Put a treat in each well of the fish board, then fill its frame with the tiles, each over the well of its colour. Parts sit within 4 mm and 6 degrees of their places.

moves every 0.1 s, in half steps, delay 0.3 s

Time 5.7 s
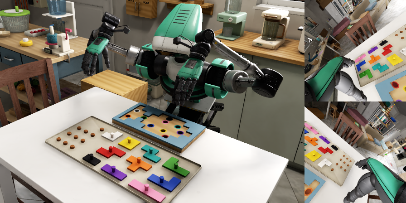C527 R448618559500600499446500416096t515488623i521606624m504606625r487607622l472604602e431613647 L534617498500600499555501584096t515512623i521394624m504394625r487393622l472396602e620614524

hold
R502492501 L501492503
R502478504499500502500e500494493 L502478504499500502500e490500494
R504460505e501482491 L504460505e485492493
R505446508e503468495 L504446505497500501500e485476497
R503440507e508458495 L503440507e485466502
R501442503500500500500e509456497 L502444504e483464504
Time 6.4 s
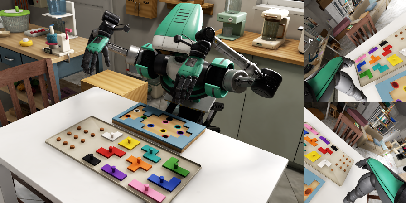C527 R449614559499600499446499416096t515488623i521606624m504606625r487607622l472604602e432612646 L535612498499600499554502584096t515512623i521394624m504394625r487393622l472396602e618614523

R499456497e509460501 L500456500e488470507
R499462497e507464504 L499462497e493468507
R500460500e507460507 L498460499e496464509
R502454501e510454506 L499454502e494460510
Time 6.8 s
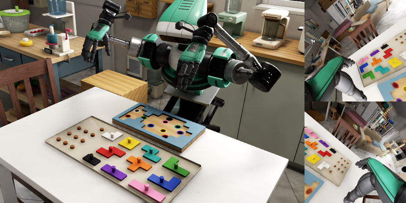C527 R449603560499600498446498416096t515488623i521606624m504606625r487607622l472604602e433605645 L535602499499600498554502584096t515512623i521394624m504394625r487393622l472396602e616608523

R500460500e509458508 L499460502e495464511
R498462499e508460505 L499462497e494468510
R498460496e510458506 L498462496e492468509
R499464497e509460504 L499464497e487472509
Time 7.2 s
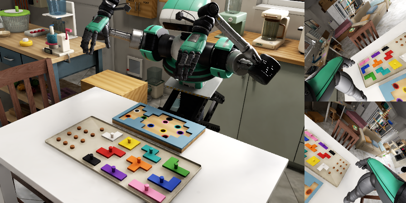C527 R449594560499600498446498416096t515488623i521606624m504606625r487607622l472604602e435596646 L535593499499600498554502584096t515512623i521394624m504394625r487393622l472396602e614601525

R499472497e508466505 L498472499501500498500e490478508
R497482498e507476504 L497484498e488488507
R497498498501500498500 L498498496e487504501
hold
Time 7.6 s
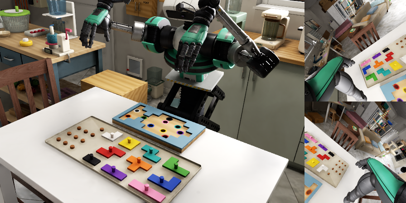C527 R449586559500600499446499416096t515488623i521606624m504606625r487607622l472604602e437586647 L535584498499600498554502584096t515512623i521394624m504394625r487393622l472396602e612593527

L499504497
hold
hold
B501501500
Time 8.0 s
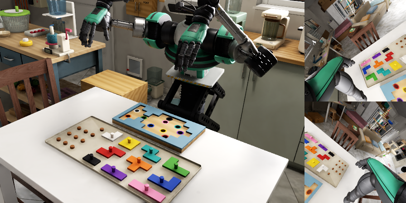C527 R448586559501600499446500416096t515488623i521606624m504606625r487607622l472604602e437585647 L534585498500600499554501584096t515512623i521394624m504394625r487393622l472396602e610594527

B506508500
B515520500
L503502492502500501500 B523531500
B528537500
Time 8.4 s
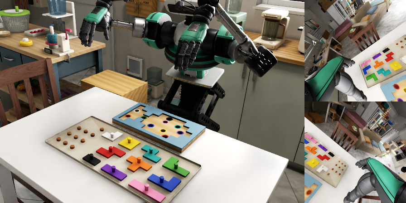C527 R449586559500600499446499416096t515488623i521606624m504606625r487607622l472604602e437585647 L534584498500600499554501584096t515512623i521394624m504394625r487393622l472396602e610594527

B528536500
R500498500 B523531499
B515520499
hold
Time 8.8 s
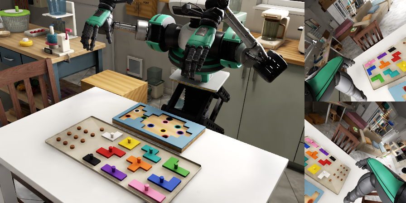C527 R454586543500600499446500416096t515488623i521606624m504606625r487607622l472604602e442585635 L540585482499600499554501584096t515512623i521394624m504394625r487393622l472396602e615594515

hold
hold
hold
hold
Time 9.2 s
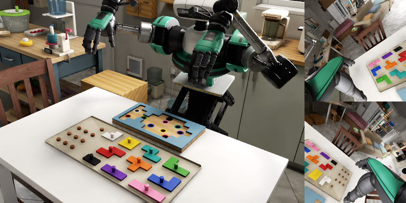C527 R457586535500600499446500416096t515488623i521606624m504606625r487607622l472604602e446585624 L543585474499600499555501584096t515512623i521394624m504394625r487393622l472396602e619594504

hold
hold
hold
hold
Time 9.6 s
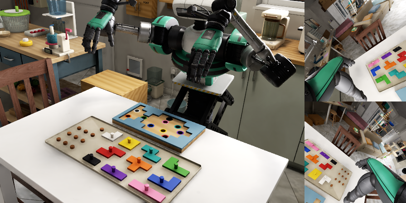C527 R457586535500600499446499416096t515488623i521606624m504606625r487607622l472604602e446585624 L543585474499600499555501584096t515512623i521394624m504394625r487393622l472396602e619594504

hold
hold
hold
Ri501500500r500487501l500497502
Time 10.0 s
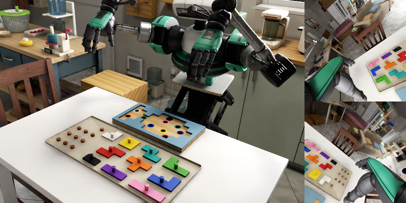C527 R457586536500600499446499416096t515488623i521606624m504606625r487607622l472604602e446585624 L542584475499600499555501584096t515512623i521394624m504394625r487393622l472396602e619594504

Ri502500500m501500500r500460494l502476507
Ri502500500m502500500r502440468l506444494
Rm502500500r503452451l507441464
Rr502479456l504465454
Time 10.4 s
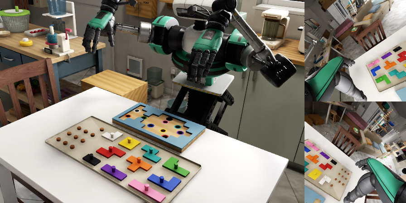C527 R457586535500600499446499416096t515488623i522605624m504606625r487587622l472596606e446585624 L543584475499600499555501584096t515512623i521394624m504394625r487393622l472396602e619594504

Rr501496477l501494469
Rl500501487
hold
Rr500500498l501500498
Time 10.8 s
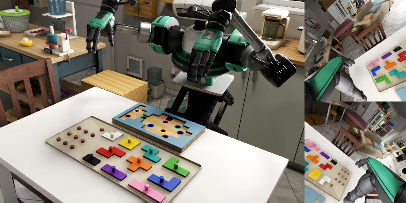C527 R457586535500600499446499416096t515488623i523606624m506606625r490540571l479537568e446585624 L543585475499600499555501584096t515512623i521394624m504394625r487393622l472396602e619594504

Rl500500499 Li501500500r500513502l500503502
Li502500500m501500500r500540494l502524507
Li502500500m502500500r502560468l506556494
Lr503549450l507559464
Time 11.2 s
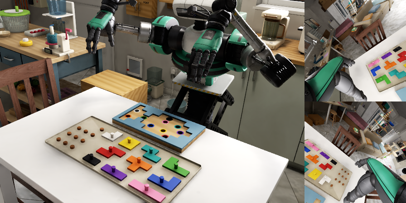C527 R457586535500600499446499416096t515488623i523606624m506606625r490540566l479539560e446585624 L543584475499600499555501584096t515512623i521394624m504394625r488394622l472396602e619594504

Lr502522455l504535454
Lr501504477l501506469
Ll500499487
Lr500500498
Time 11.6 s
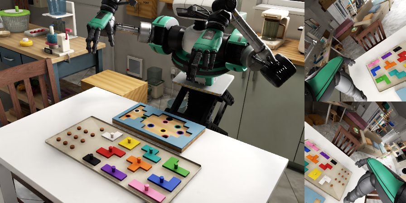C527 R457586535500600499446499416096t515488623i523606624m506606625r490540566l478539560e446585624 L543584475499600499555501584096t515512623i523394624m506394625r490461575l479463573e619594504

Ll501500498
R499500502498500496500 Lr500499499l500500499
R497502501497502491500
R493502500495504485500
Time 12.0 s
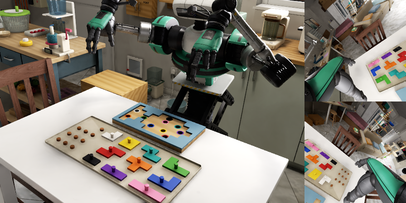C527 R457586535500600499446499416096t515488623i523606624m506606625r490540566l478539560e446585624 L543584475499600499555501584096t515512623i523394624m506394625r490460567l479461560e619594504

R490502501493504481500e496520507
R486502503490506475500e495526508
R482502505488508471500e494530517
R479502508487510465500e494528525
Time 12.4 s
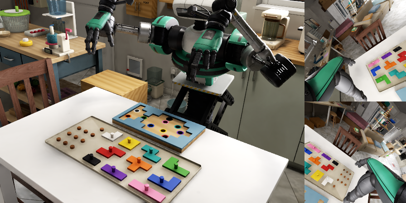C527 R456586535510599496445502417096t515488623i523606624m506606625r490540566l478539560e445587625 L543584475499600499555501584096t515512623i523394624m506394625r490460566l478461560e619594504

R482500505483512456500e494532525
R504498498482510446500
R539496484483502437500
R570488476485496434500e500520504
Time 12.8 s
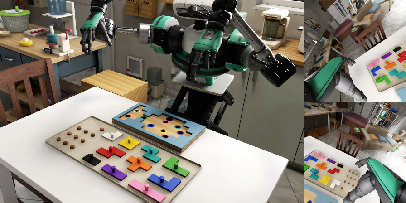C527 R453586536529595487441507420096t515488623i523606624m506606625r490540566l478539560e444592628 L543584475499600499555501584096t515512623i523394624m506394625r490460566l478461560e619593504

R587480475490496427500e500514500
R591468480496496421500e500512500
R588460485500496415500e500516496
R578448486504496408500e501518498
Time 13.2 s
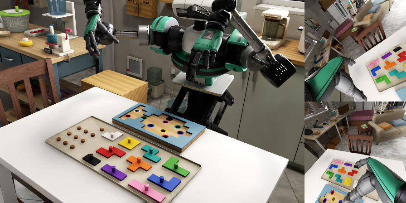C527 R464584532567571477447524419096t515488623i523606624m506606625r490540566l478539560e444598631 L542584474499600499555501584096t515512623i523394624m506394625r490460566l478461560e619594504

R564436489509498401500e501520498
R549428491516498394500e501522498
R530422491524498389500e501522498
R506420487530496386500e501522498
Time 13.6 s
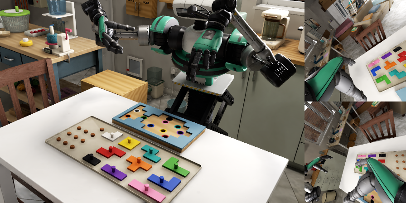C527 R482573529596519479472550418096t515488623i523606624m506606625r490540566l478539560e444601631 L542584475499600499555501584096t515512623i523394624m506394625r490460566l478461560e619593504

R482426484537494383500e502522497
R459436476543490380500e504524498
R438448470547488378500e504524498
R424468463551486376500e503524499
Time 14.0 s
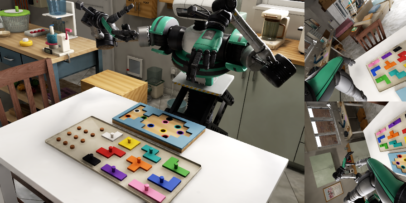C527 R484552526578442476529567432096t515488623i523606624m506606625r490540566l478539560e444606630 L543585475499600499555501584096t515512623i523394624m506394625r490460566l478461560e619594504

R413486454553484377500e503522499
R410500444554482378500e503514495
R416512439555482381500e502506489
R424530437556482384500e501500491
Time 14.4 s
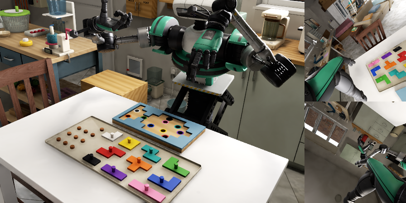C527 R469543520522412457578542454096t515488623i523606624m506606625r490540566l478539560e445609630 L543585475499600499555501584096t515512623i523394624m506394625r490460566l478461560e619594504

R438548437557482389500e500496488
R456562439559482393500e500492488
R479576444561480397500
R501586453561478401500
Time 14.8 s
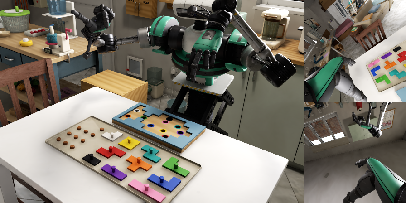C527 R450549506465443426594480471096t515488623i523606624m506606625r490540566l478539560e445611628 L543585475499600499555501584096t515512623i523394624m506394625r490460566l478461560e619594504

R517598466565480406500e500490488
R520616480570488417500e500492493
R512630496572498432500e499492497
R500632512569506444500e500494504
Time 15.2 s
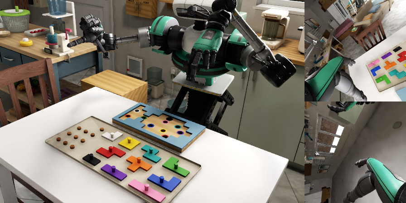C527 R446567494460509409566434465096t515488623i523606624m506606625r490540566l478539560e445609626 L543584475499600499555501584096t515512623i523394624m506394625r490460566l478461560e619594504

R493624526565512454500e498494506
R492616538561514461500e497496508
R494604543556516465500e498496506
R497592546553518470500
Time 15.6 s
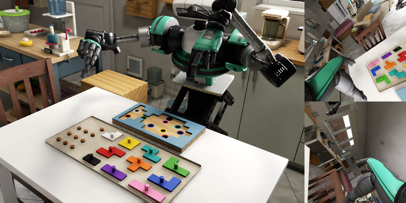C527 R449596495479565427533435432096t515488623i523606624m506606625r490540566l478539560e445607626 L543584475499600499555501584096t515512623i523394624m506394625r490460566l478461560e619594504

R496586550548520474500
R494586551545520479500
R488584549541522484500
R484578547538522489500
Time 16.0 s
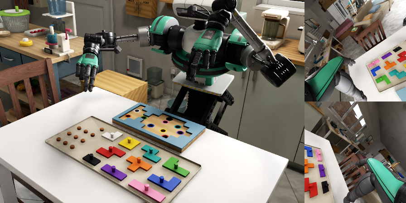C527 R448618505492591460511461408096t515488623i523606624m506606625r490540566l478539560e445607627 L542584475499600499555501584096t515512623i523394624m506394625r490460566l478461560e619593504

R485568542530520493500
R486554536524516496500
R492540528518512497500
R494524517511508498500
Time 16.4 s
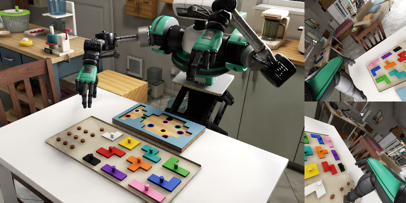C527 R446635516499599488493488401096t515488623i523606624m506606625r490540566l478539560e445608629 L542585474499600499555501584096t515512623i523394624m506394625r490460566l478461560e619594504

R497512508
R499502502502502501500
hold
hold
